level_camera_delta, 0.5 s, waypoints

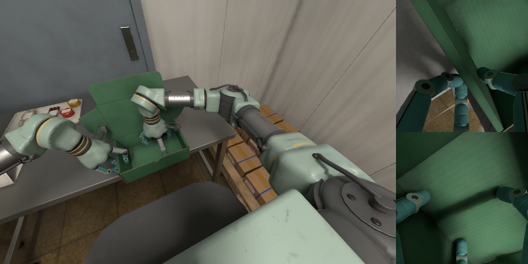R -168 511 386, -1 100 0, -56 0 -83, 103, tips 0 -57 146, 54 29 145, -53 30 146. L -300 488 268, 26 95 14, 85 -30 43, 12, tips 0 31 144, 6 -3 145, -3 -3 146. Base. Camera 528, 0 74 67, 100 0 0

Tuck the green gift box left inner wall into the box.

R502513500501500499499t500498500i497500501m501500501 L504509504484500531515t500481492i472515478m529518474 B500500500
